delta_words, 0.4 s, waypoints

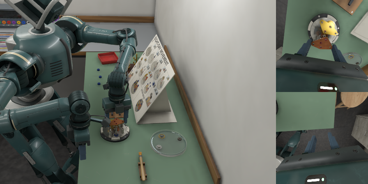R -154 794 819, 0 100 0, 26 0 -96, 40. L -47 856 1069, 0 100 1, 93 0 35, 68. Base. Camera 935, 3 55 84, 100 -5 0

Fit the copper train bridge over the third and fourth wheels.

R up 1 away 1 L right 1 down 15 near 4 tipaway 0 close 12 B500500500
